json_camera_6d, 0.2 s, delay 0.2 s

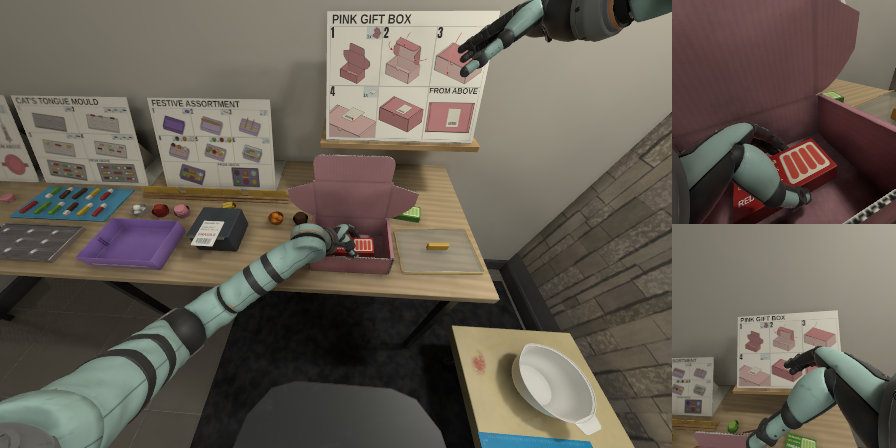R 188 -236 320, -72 24 66, 32 -72 61, 81, tips 13 -10 103, 18 89 104, 3 90 105. L 58 62 645, 58 55 59, -6 76 -65, 50, tips 13 -8 105, 18 -71 105, 3 -71 105. Base. Head 4 42. Camera 558, -1 -65 -76
{"right": {"position": [0.188, -0.236, 0.320], "rotation": [-0.618, -0.650, -0.442, 0.322, -0.723, 0.611], "gripper": 0.081, "thumb": [0.013, -0.010, 0.103], "index": [0.018, 0.089, 0.104], "middle": [0.003, 0.090, 0.105]}, "left": {"position": [0.058, 0.062, 0.645], "rotation": [0.811, -0.340, -0.476, -0.062, 0.759, -0.648], "gripper": 0.050, "thumb": [0.013, -0.008, 0.105], "index": [0.018, -0.071, 0.105], "middle": [0.003, -0.071, 0.105]}, "base": [0.000, 0.000, 0.000], "head": [0.064, 0.727]}

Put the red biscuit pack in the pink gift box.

{"right": {"position": [0.188, -0.236, 0.320], "rotation": [-0.619, -0.649, -0.441, 0.322, -0.723, 0.611], "gripper": 0.081, "thumb": [0.013, -0.010, 0.103], "index": [0.018, 0.089, 0.104], "middle": [0.003, 0.090, 0.105]}, "left": {"position": [0.058, 0.062, 0.645], "rotation": [0.812, -0.340, -0.475, -0.061, 0.759, -0.648], "gripper": 0.065, "thumb": [0.013, 0.000, 0.105], "index": [0.018, -0.079, 0.105], "middle": [0.003, -0.079, 0.105]}, "base": [0.000, 0.000, 0.001], "head": [0.064, 0.727]}
